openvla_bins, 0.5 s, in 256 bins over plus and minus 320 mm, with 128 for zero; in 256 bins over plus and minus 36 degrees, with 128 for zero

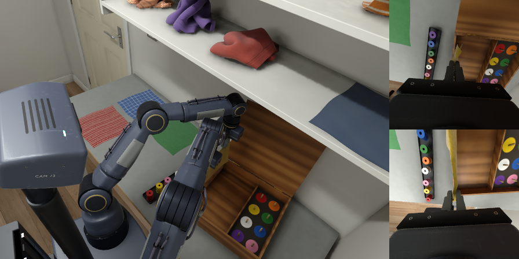R 31 157 978, -11 70 70, 81 47 -35, 8. L 129 65 1083, -10 71 70, 81 46 -35, 2. Base. Camera 1835, 10 -70 -70

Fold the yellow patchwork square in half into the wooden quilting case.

128 128 128 128 128 128 13 128 128 128 128 128 128 7 132 116 124
